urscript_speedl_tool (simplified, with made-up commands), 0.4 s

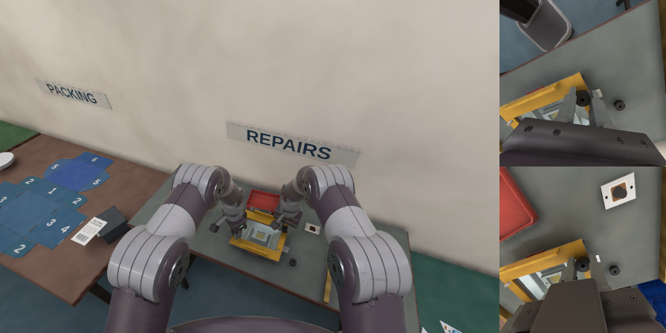R 142 792 471, 0 100 0, 86 0 -52, 27. L -55 792 456, 1 100 -1, -55 1 83, 26. Base. Camera 1842, 0 69 72, 100 0 0

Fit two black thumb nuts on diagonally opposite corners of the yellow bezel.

right: speedl(in_tool([0.001, 0.001, 0.003, -0.01, 0.01, 2.09]), a=5)
right: rq_move(255)
left: speedl(in_tool([0.001, -0.001, 0.003, 0.00, -0.01, 2.09]), a=5)
left: rq_move(211)
set_base([0.000, 0.000, 0.000])
